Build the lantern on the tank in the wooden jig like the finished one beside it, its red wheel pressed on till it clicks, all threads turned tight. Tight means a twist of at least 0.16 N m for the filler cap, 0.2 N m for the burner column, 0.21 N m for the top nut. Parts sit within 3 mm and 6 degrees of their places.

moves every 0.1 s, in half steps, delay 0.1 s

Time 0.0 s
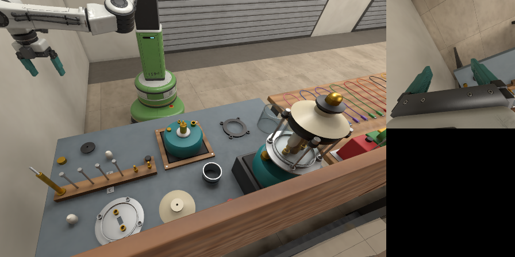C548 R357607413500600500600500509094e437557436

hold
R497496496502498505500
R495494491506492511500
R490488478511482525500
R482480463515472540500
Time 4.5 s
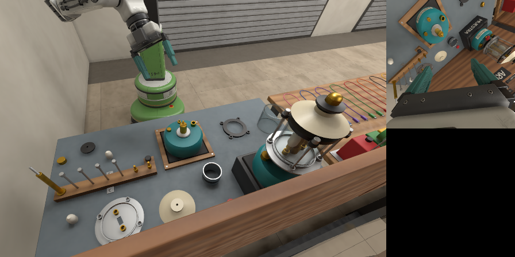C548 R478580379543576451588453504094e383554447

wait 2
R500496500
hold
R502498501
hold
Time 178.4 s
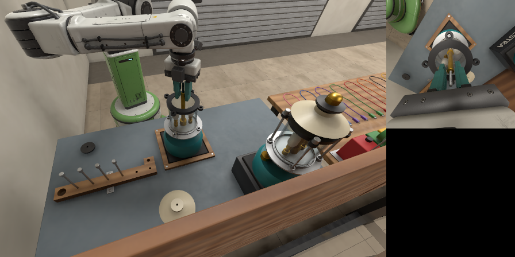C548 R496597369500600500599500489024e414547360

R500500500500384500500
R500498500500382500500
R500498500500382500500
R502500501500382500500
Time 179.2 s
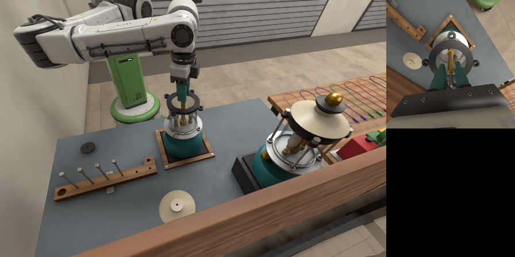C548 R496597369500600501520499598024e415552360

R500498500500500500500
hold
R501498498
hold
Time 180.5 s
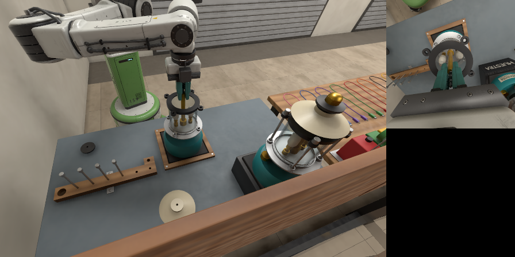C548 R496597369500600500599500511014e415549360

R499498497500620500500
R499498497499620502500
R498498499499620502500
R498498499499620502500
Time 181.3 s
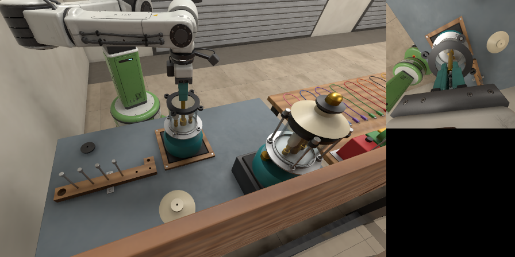C548 R496597369500600500499500400014e414541361

R498498499499620502500
R498498499499620502500
R500498500499620502500
R500498500501618503500
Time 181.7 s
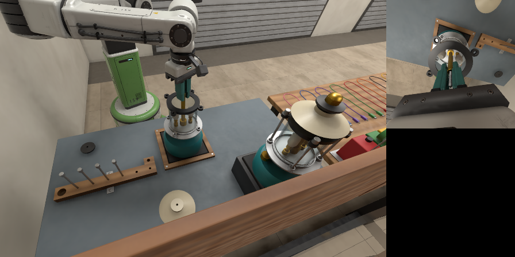C548 R496597369500600500417500444014e414534363

R500498500502618501500
R500498500500618500500
R500498500500618500500
R500498500500618500500e503472508
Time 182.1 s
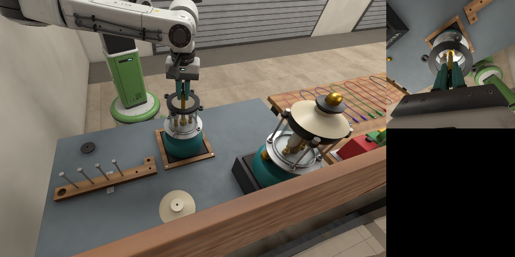C548 R496597369500600500401500515014e414529364

R501498498500618500500
R501498498500618500500
R501498498500616500500
R501498498500610500510
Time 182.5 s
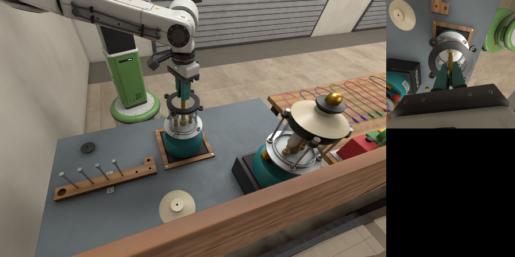C548 R496597369500600500455500589014e415521366

R501498498500570500500
R501498498500528500500
hold
hold
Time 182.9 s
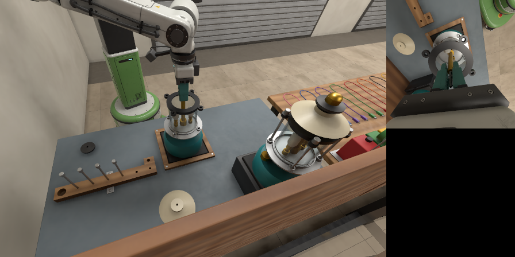C548 R496597369501600500485500599024e416518368

R499500502
hold
hold
hold
R500498500500456500500
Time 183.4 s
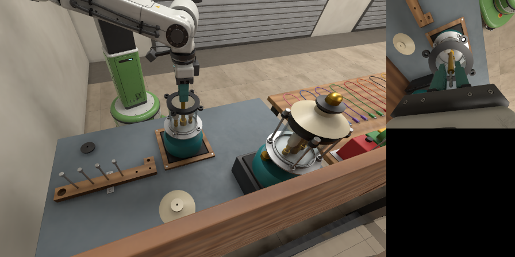C548 R496597369500600500485500599024e416518367

R500498500500412500500
R500500500500390500500
R499500502500390500500e494538489
R499500502500390500500
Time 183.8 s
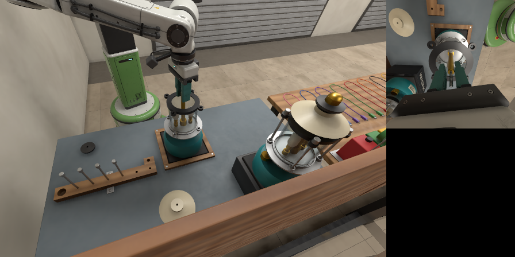C548 R496597369500600500431500573024e415524365

R500500500500390500500
R500500500500390500500
R500500500500390500500
R499498502500388500500
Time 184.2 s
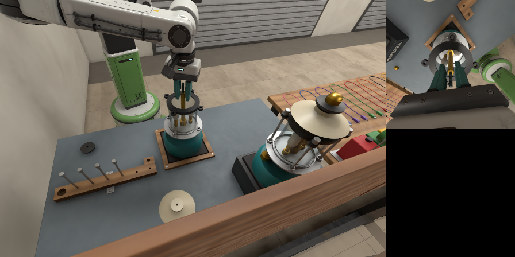C548 R496597369500600501400500502024e414531363

R498498499498388499500
R498500499498390499500
R500500500500390500500
R500500500500390500500
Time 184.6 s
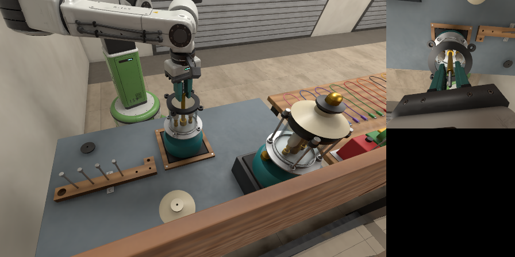C548 R496597369500600500422500437024e414535363

R500500500500396500476
R497500501500434500500
R500500500500474500500
R500498500
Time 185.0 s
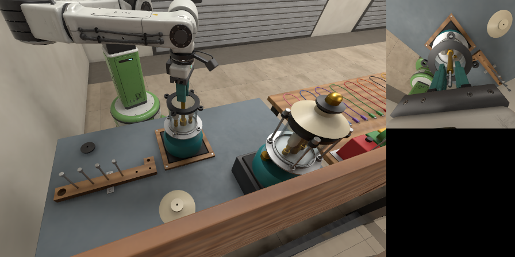C548 R496597369500600500480500402024e414539362

hold
hold
hold
hold
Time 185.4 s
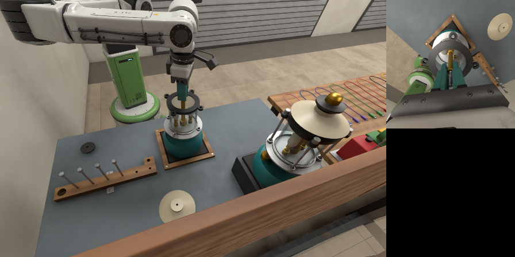C548 R496597369500600500481500402014e414539362

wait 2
R501500498500544500500e500498500
R500500500500586500500
R500500500500606500500
R500500500499610502500
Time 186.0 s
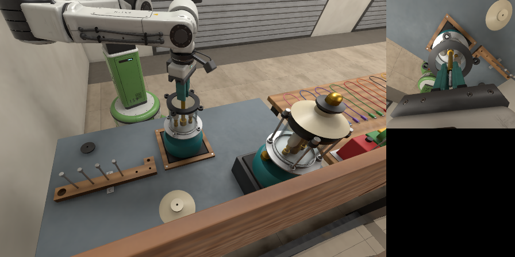C548 R496597369500600500446500416014e414537362

R501500498499610502500
R501500498500608500500
R501500498500606500500
R501500498500608500500
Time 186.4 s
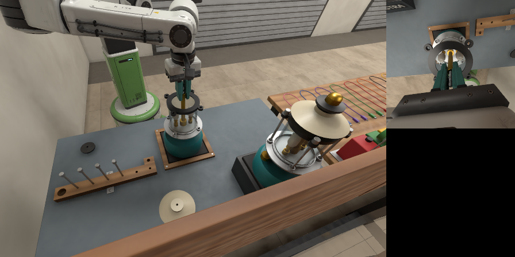C548 R496597369500600500405500470014e414532363

R501500498499608502500e505478504
R501500498499608502500
R500500500500608500500
R500498500500608500500
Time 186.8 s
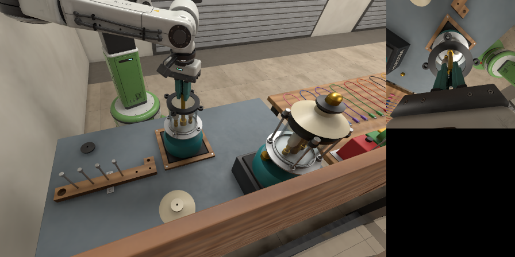C548 R496597369500600500415500553014e415526365

R500498500500608500500
R500498500500602500510
R501498498500566500500
R501498498500528500500
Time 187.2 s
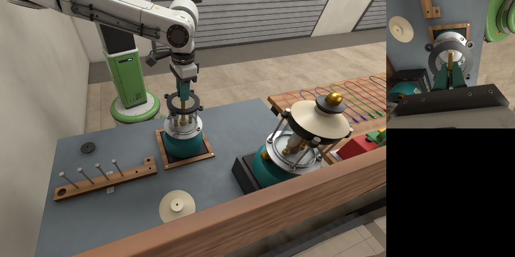C548 R496597369500600500471500596014e416520367

hold
hold
hold
hold
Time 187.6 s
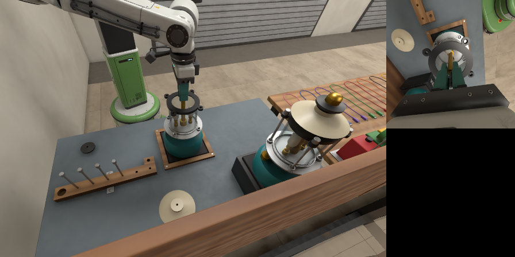C548 R496597369500600500477500597019e416519367

hold
hold
hold
R501486503
R501468503e494506499
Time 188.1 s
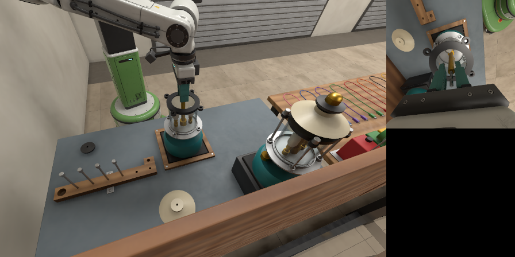C548 R496596369500600500477500597024e416519367

R500440500e488506501
R499420497500500500505e489488510
R495418497e489480515
R486434491e486502507
